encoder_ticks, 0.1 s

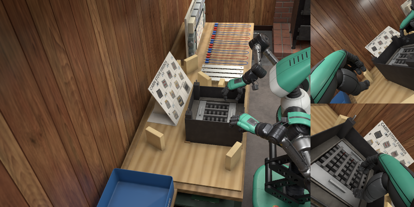R joints 149 21 -86 112 92 -93 84, 412 44 223, 13 -7 -99, 99 10 13, 45, tips 15 17 125, 24 77 126, 6 76 125, -10 40 66, -22 39 59. L joints 130 110 -61 116 132 -71 -14, 362 362 316, 48 -33 -81, -67 46 -58, 22, tips 15 -28 124, 20 -66 125, 4 -66 125, -13 -66 122, -27 -68 109. Torso joints 148. Base. Camera 350 1455 1360, 26 -73 -63, -96 -25 -11
3747,2284,1066,3324,3089,991,3008,45,15,17,125,24,77,126,6,76,125,-10,40,66,-22,39,59,3533,3301,1352,3369,3546,1240,1886,22,15,-28,124,20,-66,125,4,-66,125,-13,-66,122,-27,-68,109,148,0,0,2048

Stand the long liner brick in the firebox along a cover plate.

3747,2283,1065,3323,3089,991,3008,48,15,13,125,23,81,126,6,79,126,-10,40,68,-21,39,59,3532,3301,1352,3368,3546,1240,1885,22,14,-28,124,20,-65,125,4,-66,125,-13,-66,122,-27,-68,109,148,0,0,2048
